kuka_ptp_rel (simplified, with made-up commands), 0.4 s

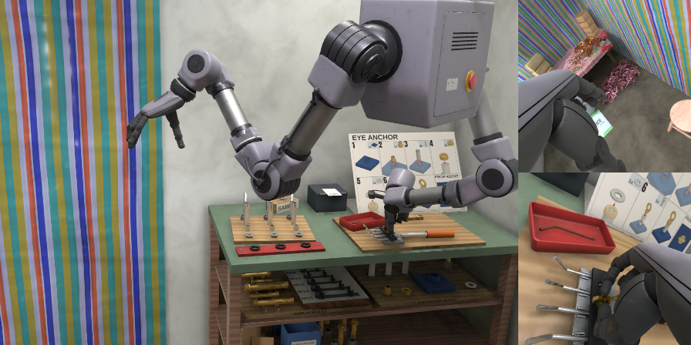R joints -34 -2 104 -40 -56 79, 231 -343 36, 1 1 -100, 49 -87 0, 4, tips 14 32 108, 22 56 109, 5 45 62, -12 42 56, -28 40 51. L joints 26 2 115 -26 -109 32, 507 353 383, 5 0 -100, -68 -73 -4, 96, tips 15 12 123, 26 -105 124, 5 -106 125, -16 -106 122, -40 -102 103. Torso joints 766. Base. Camera -596 1169 704, 65 -70 -28, -73 -69 3

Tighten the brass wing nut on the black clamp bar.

R: PTP_REL {A1 -0.02, A2 -0.73, A3 1.10, A4 -0.55, A5 -2.06, A6 0.39}
R: GRIP(4.1)
R: SET_thumb({thumb_x -5.4, thumb_y -26.6, thumb_z 14.3})
R: SET_index({index_x 2.0, index_y 24.0, index_z 17.3})
